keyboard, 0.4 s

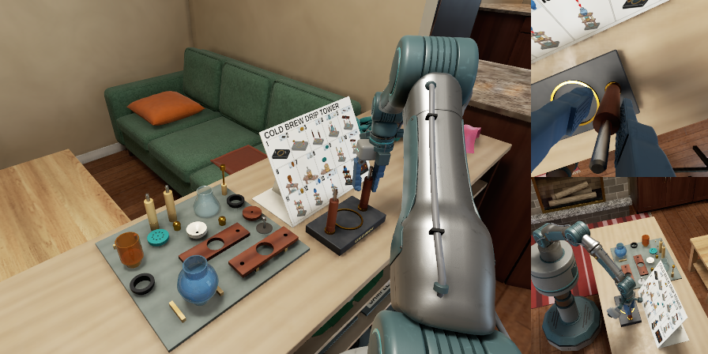R 314 598 833, 0 100 0, 100 0 5, 34. Base. Camera 713, 0 56 83, 100 0 0

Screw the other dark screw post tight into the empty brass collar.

> w9 q34
